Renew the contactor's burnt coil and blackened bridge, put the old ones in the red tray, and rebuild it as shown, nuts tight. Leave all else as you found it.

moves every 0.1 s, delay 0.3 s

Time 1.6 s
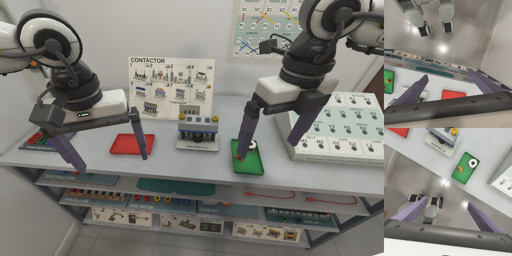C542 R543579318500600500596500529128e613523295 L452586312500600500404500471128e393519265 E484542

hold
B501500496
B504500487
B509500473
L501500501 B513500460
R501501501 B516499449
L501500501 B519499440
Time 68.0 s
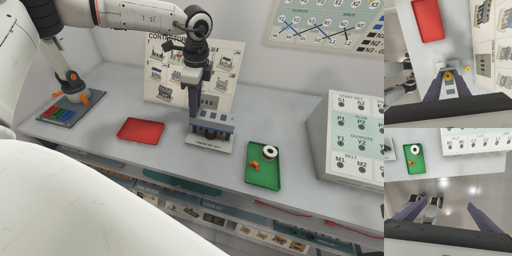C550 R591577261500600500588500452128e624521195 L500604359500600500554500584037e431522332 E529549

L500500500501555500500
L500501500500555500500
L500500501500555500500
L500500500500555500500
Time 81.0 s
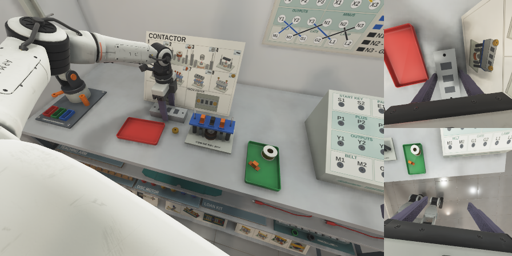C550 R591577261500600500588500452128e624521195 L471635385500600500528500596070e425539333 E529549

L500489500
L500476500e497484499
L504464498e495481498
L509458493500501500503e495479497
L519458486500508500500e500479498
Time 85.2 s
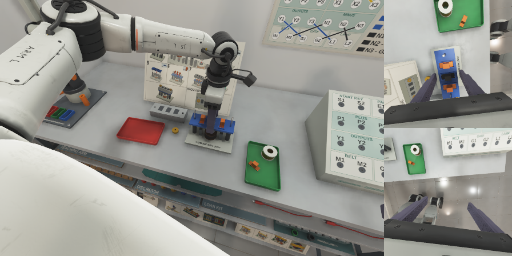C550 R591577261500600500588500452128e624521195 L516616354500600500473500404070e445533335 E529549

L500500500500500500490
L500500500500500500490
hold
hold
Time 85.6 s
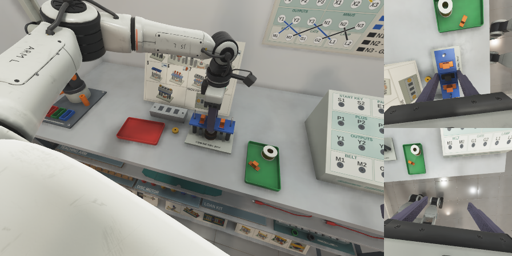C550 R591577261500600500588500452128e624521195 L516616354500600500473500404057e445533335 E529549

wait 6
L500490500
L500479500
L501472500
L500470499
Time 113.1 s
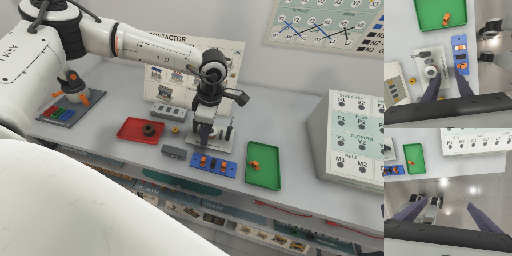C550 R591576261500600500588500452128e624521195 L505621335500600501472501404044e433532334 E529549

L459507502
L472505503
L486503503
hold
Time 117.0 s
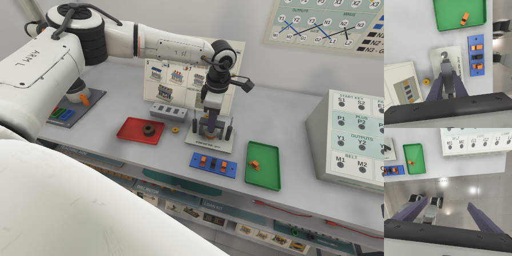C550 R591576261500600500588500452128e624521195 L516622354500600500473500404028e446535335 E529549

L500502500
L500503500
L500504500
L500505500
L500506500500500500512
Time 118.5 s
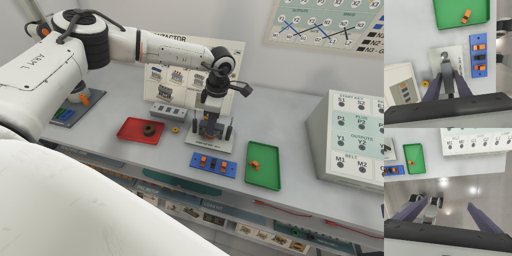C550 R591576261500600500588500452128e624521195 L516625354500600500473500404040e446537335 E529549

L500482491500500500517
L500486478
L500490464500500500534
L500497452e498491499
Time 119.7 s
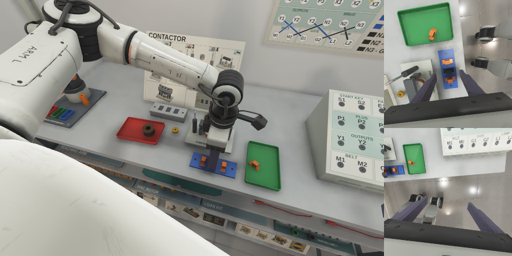C550 R591576261500600500588500452128e624521195 L516625323500600500472500404074e446534335 E529549

hold
L500511501
L500521501
L499523500
L500519500
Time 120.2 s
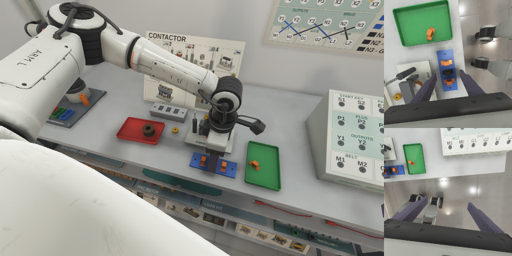C550 R591576261500600500588500452128e624521195 L517628323500600500472500404074e447536335 E529549

L500511500
hold
hold
L500500500500500500460
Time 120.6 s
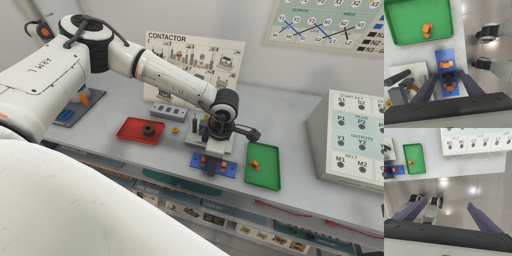C550 R591576261500600500588500452128e624521195 L516636323500600500472500404074e448540335 E529549

L500500500500500500460
L500500500500500500460
L500500500500500500460
L500500500500500500490
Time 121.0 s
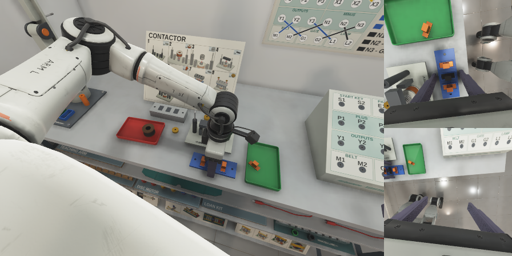C550 R591576261500600500588500452128e624521195 L516636323500600500472500404058e448540335 E529549

L501500500500500500490
L501500500500500500490
L500500500
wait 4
L500488500
L500473502
L500456507
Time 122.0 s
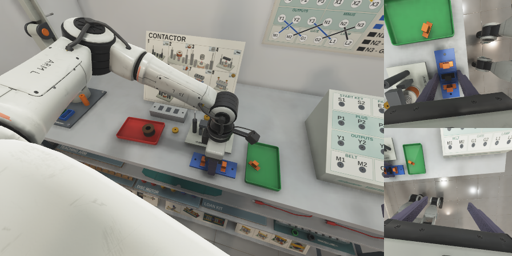C550 R591576261500600500588500452128e624521195 L516636323500600500472500404057e448540335 E529549

L500446512e492470498
L500444521e492470497
L500448531500499501500e492478497
L499457542
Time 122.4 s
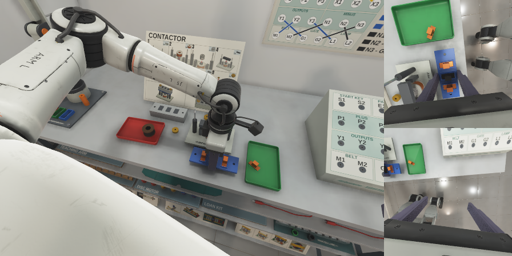C550 R591576261500600500588500452128e624521195 L516623325501600500472500404057e444531334 E529549

L500466549
L500480546
L499492537
L500503523
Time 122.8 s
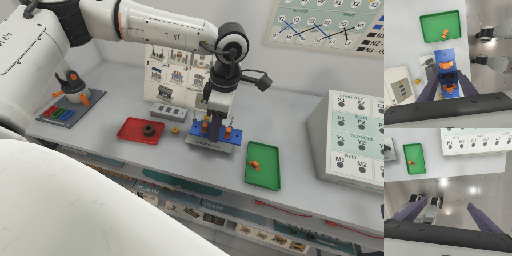C550 R591577261500600500588500452128e624521195 L516602340500600499473499404057e442524333 E529549

L500508511
L500507503
hold
hold
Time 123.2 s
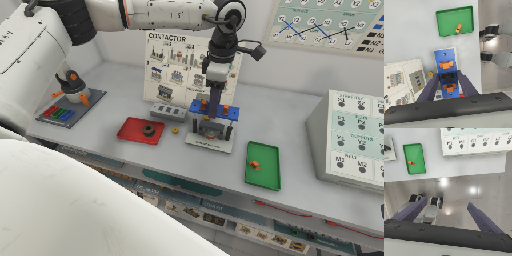C550 R591577261500600500588500452128e624521195 L516600354500600500473499404057e444526334 E529549

hold
L500500500
L499502500
L499504500
L500505500
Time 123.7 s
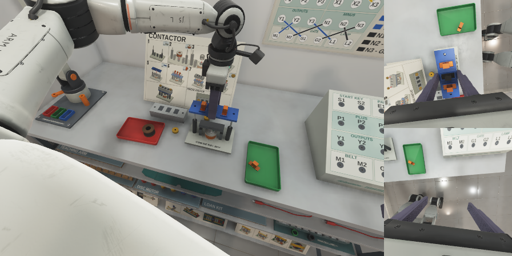C550 R591577261500600500588500452128e624521195 L516601354500600500473500404057e444526334 E529549

L500505499
L500507499
L500509500
L500510500
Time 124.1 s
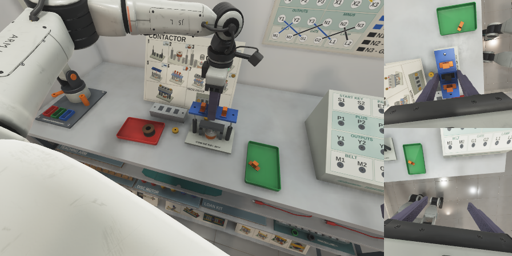C550 R591577261500600500588500452128e624521195 L516603354500600500473500404057e444527334 E529549

L500506500
hold
hold
L500507500
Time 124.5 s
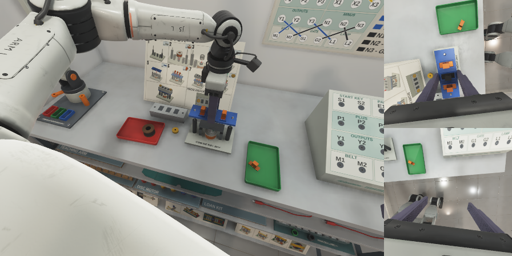C550 R591577261500600500588500452128e624521195 L516607354500600500473500404057e444529334 E529549

L500514500
L500517500
L500515500
L500512500
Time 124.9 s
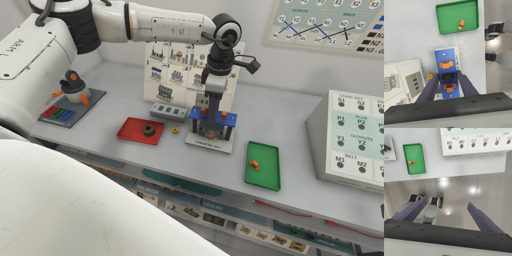C550 R591577261500600500588500452128e624521195 L516609354500600500473500404057e444530334 E529549

L500509500500500500513
hold
L500501500
hold
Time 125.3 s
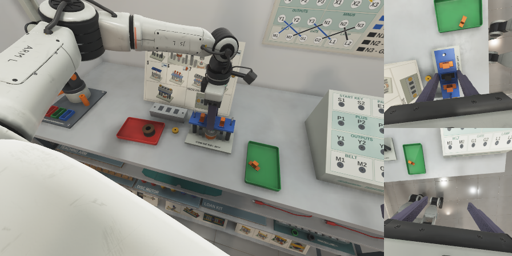C550 R591577261500600500588500452128e624521195 L516615354500600500473500404057e445533335 E529549

hold
L500500500
hold
hold
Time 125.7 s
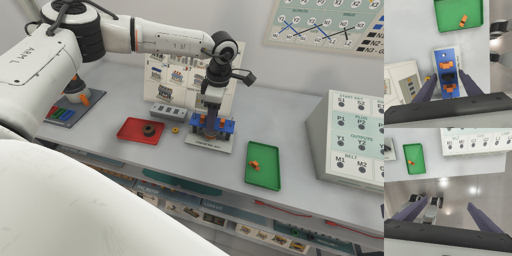C550 R591577261500600500588500452128e624521195 L516616354500600500473500404070e445533335 E529549

L500488500
L500477500500500500464e499487499
L500476500e498484498
L500482500e500491499
L500490500e499495499
Le501499500
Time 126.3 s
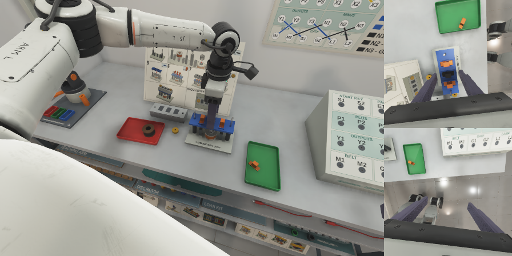C550 R591577261500600500588500452128e624521195 L516608354500600500473500404070e444529334 E529549

hold
hold
hold
hold
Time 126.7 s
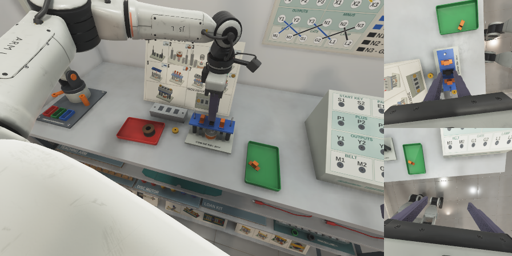C550 R591577261500600500588500452128e624521195 L516606354500600500473500404034e444528334 E529549

L500507500
L501513500
L500514500
L500512499
L500507499
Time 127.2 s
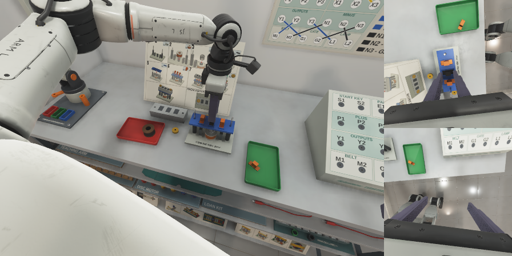C550 R591577261500600500588500452128e624521195 L516610354500600500473500404034e445530334 E529549

L500502500
hold
L500500500500500500466
hold
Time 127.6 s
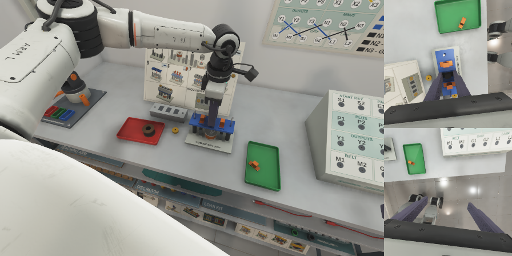C550 R591577261500600500588500452128e624521195 L516612354500600500473500404034e445531335 E529549

hold
hold
hold
hold
hold
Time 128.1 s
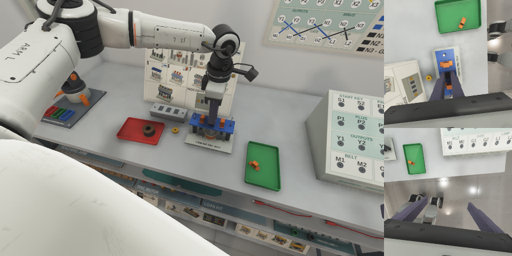C550 R591577261500600500588500452128e624521195 L516612354500600500473500404017e445531334 E529549

hold
L499490500
L498480499
L492478496
L485483492
L473492488
L460502486
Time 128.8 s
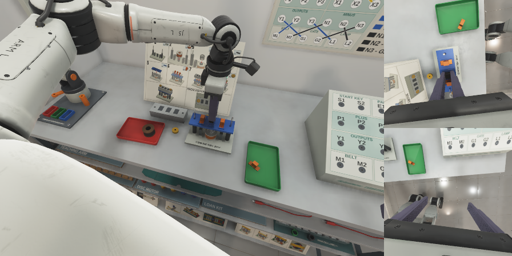C550 R591577261500600500588500452128e624521195 L513605353500600500473500404017e442528334 E529549

L449511487
L443516490e445505487
L440519495
L440519501
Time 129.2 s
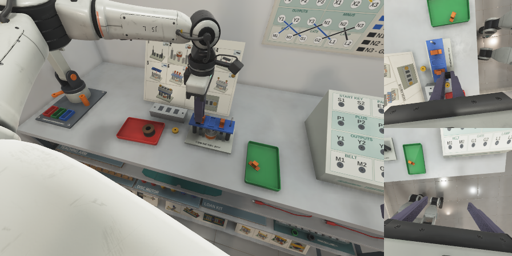C550 R591577261500600500588500452128e624521195 L498606348500600501473501404017e425528332 E529549

L439519506
L439519510
L441519514
L443519520
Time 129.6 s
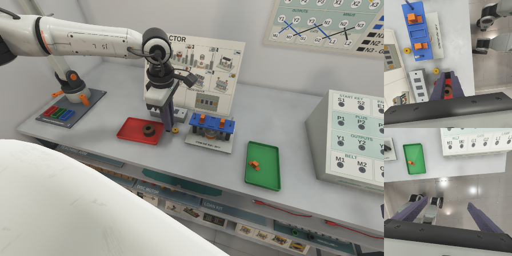C550 R591577261500600500588500452128e624521195 L468615348501600500473500404017e402533322 E529549

L448518525
L455517527
L468516522
L482513515
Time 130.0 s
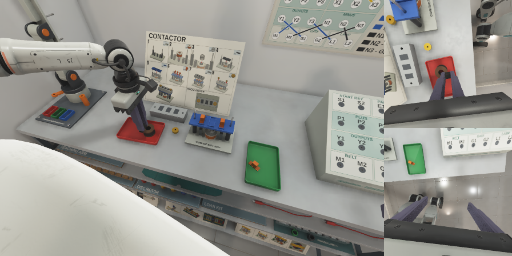C550 R591577261500600500588500452128e624521195 L444623357500600499473499404017e388538311 E529549

L493507507
L499502502
hold
hold
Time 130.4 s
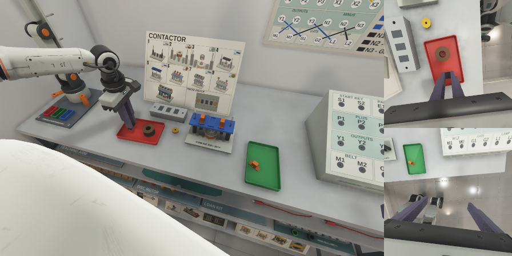C550 R591577261500600500588500452128e624521195 L437628362500600499473500404017e387539310 E529549

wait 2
L497506501
L495513502e500499501
L496515501e501500502
L499512501501500500513e501501502
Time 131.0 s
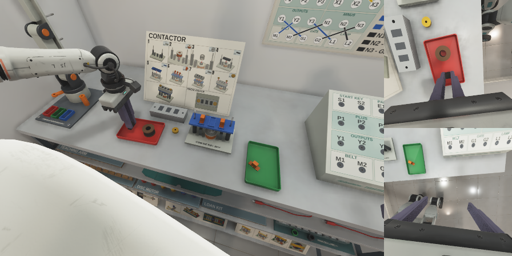C550 R591577261500600500588500452128e624521195 L436629362500600500473500404017e387540310 E529549

L500506500e500501501
L500501500e500500501
Le499500500
hold
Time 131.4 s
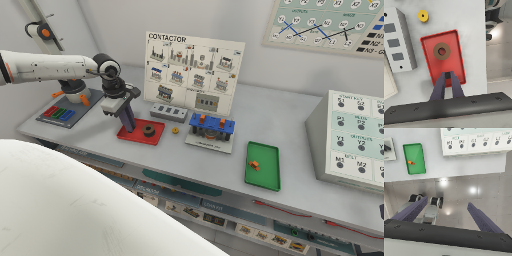C550 R591577261500600500588500452128e624521195 L435634362500600500473500404017e388540311 E529549

hold
L501490500
L503481499
L513480495500501500500
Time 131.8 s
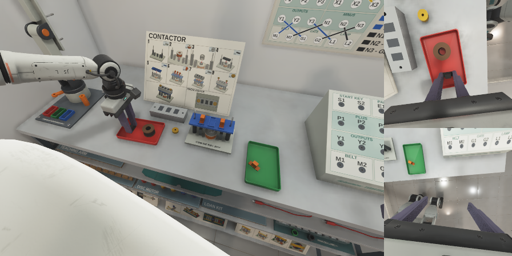C550 R591577261500600500588500452128e624521195 L435634363500600500473500404030e387540311 E529549

L525484491499502500500
L541486486499504500500
L553489481500507500497e523491520
L559492479500509500500
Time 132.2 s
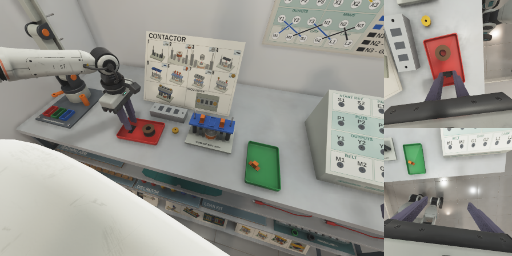C550 R591577261500600500588500452128e624521195 L439627361500600501472501404030e388539312 E529549

L560494478500509500500
L560498477499510499500
L561498478500510499500
L561499478500510499500e550496522
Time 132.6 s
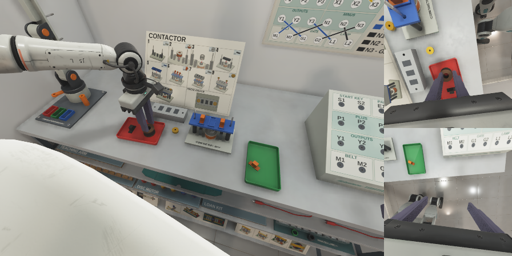C550 R591577261500600500588500452128e624521195 L466622352499600500461500408030e400535322 E529549

L562500478500510499500e554496519
L561501479500510499500e556499515
L561501478500510499497e556499510
L561502478500510499500
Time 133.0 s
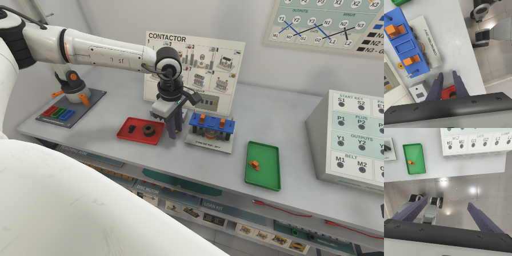C550 R591577261500600500588500452128e624521195 L493622342499600500447500415027e422534332 E529549

L561502478500510499500
L561502478500510499500
L560503479500510499500
L558504480500508499500
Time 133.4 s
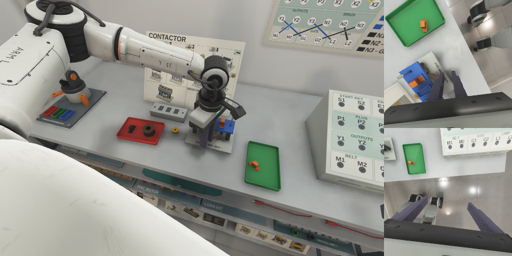C550 R591576261500600500588500452128e624521195 L520622333499600500435500424024e448534335 E529549

L553505481500506499500
L539505486
L525505492501501499500
L512502497
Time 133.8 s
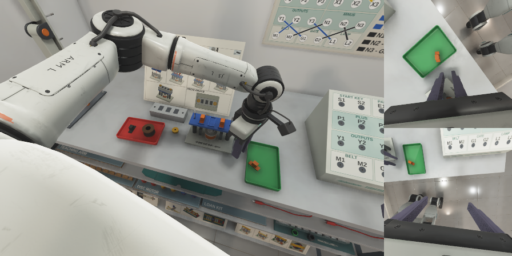C550 R591576261500600500588500452128e624521195 L545624324499600500426499433024e473538329 E529549

L504501500
hold
hold
hold
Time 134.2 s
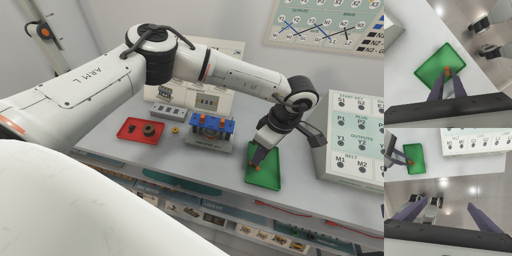C550 R591576261500600500588500452128e624521195 L552625322500600500425500434024e480540326 E529549

hold
L499503500500494500507
L500507501500486500511
L500511501499481500500
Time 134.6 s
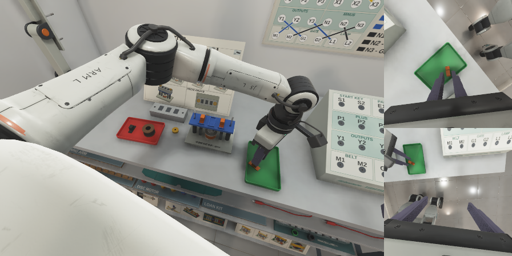C550 R591576261500600500588500452128e624521195 L552626322500600500426500433024e480540326 E529549

L500513500499480500500
L500514500500487500500
L500514500501495500465
L500509500
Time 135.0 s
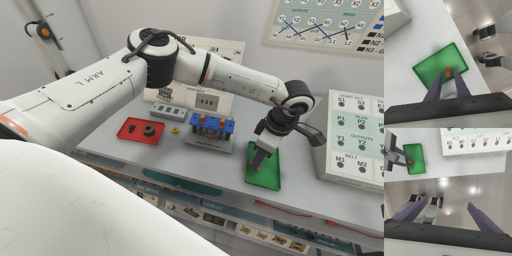C550 R591576261500600500588500452128e624521195 L552631322500600500446500416035e480542326 E529549

hold
hold
hold
L500500500
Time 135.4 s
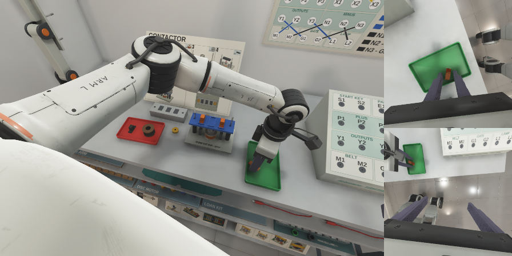C550 R591576261500600500588500452128e624521195 L552634322500600500448500415013e481544325 E529549

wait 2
L499490500500501500500e499491501
L495478500500504500500
L482469502500513500500
L468467504499523500500
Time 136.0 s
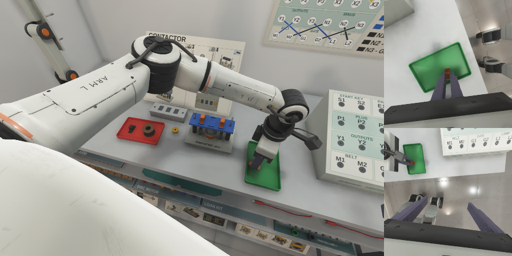C550 R591577261500600500588500452128e624521195 L552631322500600501447501415013e480544325 E529549

L457468508499531501500
L452472512499535501500
L454475520500536501500
L460476527500535501500
